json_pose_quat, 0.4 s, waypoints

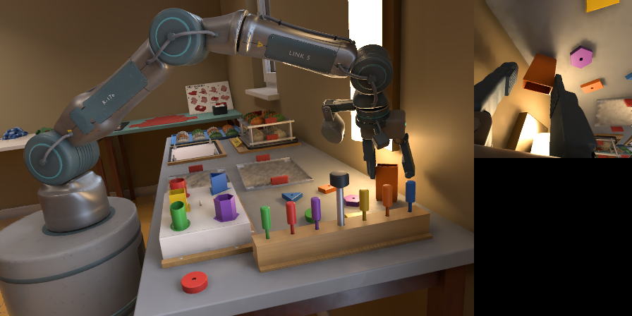R 709 -288 70, 25 24 -94, -69 72 0, 59. Base. Camera 197 -886 336, 28 92 -26, 94 -32 -11
{"arm": {"position": [0.709, -0.288, 0.070], "rotation": [0.163, -0.367, 0.914, 0.067], "gripper": 0.059}, "base": [0.000, 0.000, 0.000]}

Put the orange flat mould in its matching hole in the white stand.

{"arm": {"rotation": [0.159, -0.367, 0.914, 0.065], "gripper": 0.039}}
